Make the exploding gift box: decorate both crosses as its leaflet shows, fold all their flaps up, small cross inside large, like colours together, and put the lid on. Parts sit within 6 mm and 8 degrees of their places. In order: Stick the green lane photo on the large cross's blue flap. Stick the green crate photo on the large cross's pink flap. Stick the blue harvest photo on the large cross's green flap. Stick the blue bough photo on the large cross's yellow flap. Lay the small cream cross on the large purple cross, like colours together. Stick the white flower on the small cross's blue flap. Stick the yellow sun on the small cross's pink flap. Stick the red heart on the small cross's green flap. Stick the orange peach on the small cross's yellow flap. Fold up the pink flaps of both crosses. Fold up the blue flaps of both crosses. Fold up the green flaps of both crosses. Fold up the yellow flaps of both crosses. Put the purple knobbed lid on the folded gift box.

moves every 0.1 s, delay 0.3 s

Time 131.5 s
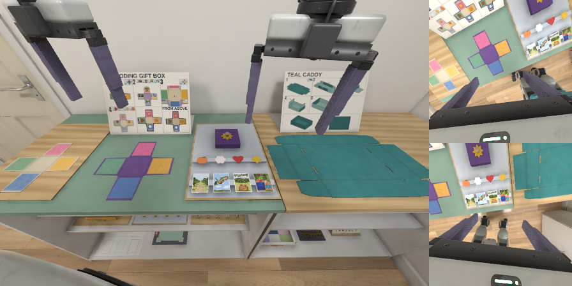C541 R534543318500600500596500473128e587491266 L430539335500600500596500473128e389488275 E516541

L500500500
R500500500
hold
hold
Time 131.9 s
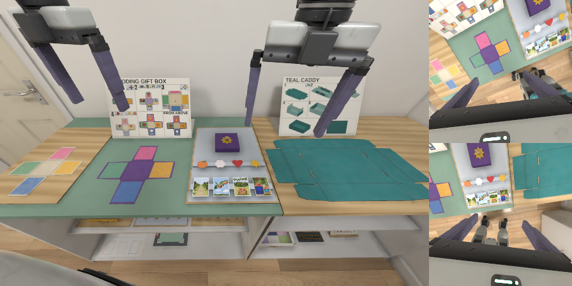C541 R534545318500600500596500473128e587492266 L430541335500600500596500473128e388489275 E516541

B500500501
B500500506
B500500512
B500500519
B500500526
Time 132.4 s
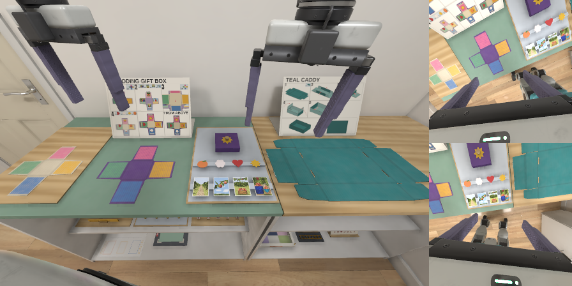C541 R534545318500600500596500473128e587492266 L430541335500600500596500473128e388489275 E516541

R499500500 L499500500 B500500533
B500500539
B500500544
B500500550
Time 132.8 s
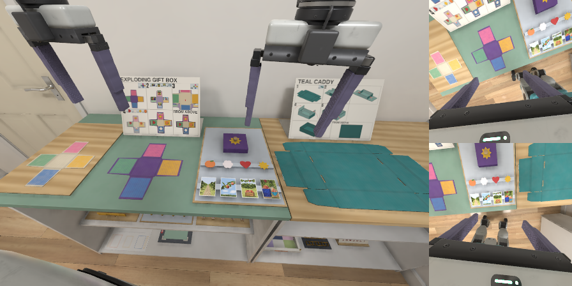C541 R534545318500600500596500473128e587492266 L430541335500600500596500473128e388489275 E516541

B500500556
L499500499 B500500560
B500500564
R499500500 B500500569
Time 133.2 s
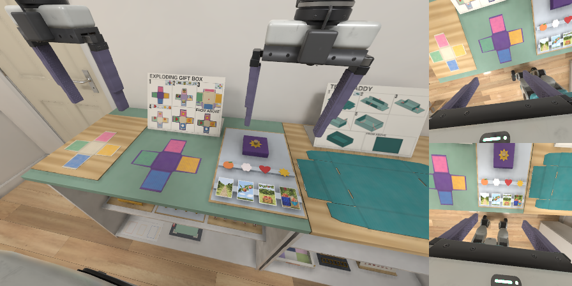C541 R534545318500600500596500473128e587492266 L430541335500600500596500473128e388489274 E516541

B500500573
B500500575
B500500577
B500500580
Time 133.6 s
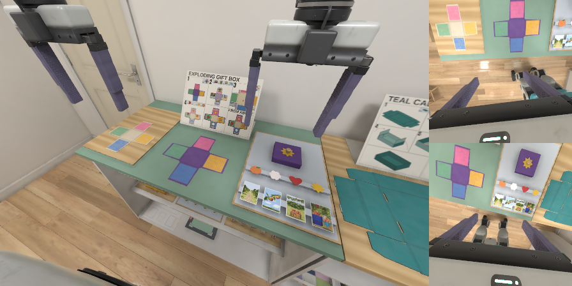C541 R534545318500600500596500473128e587492266 L430541335500600500596500473128e388489274 E516541

B500500581
B500500582
B500500582
B500500582
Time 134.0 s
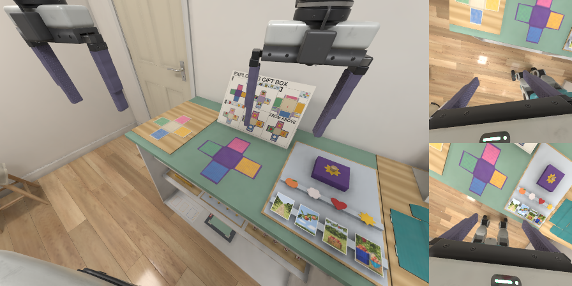C541 R534545318500600500596500473128e587492266 L430541335500600500596500473128e388489274 E516541

B500500580
B500500579
B500500577
B500500575
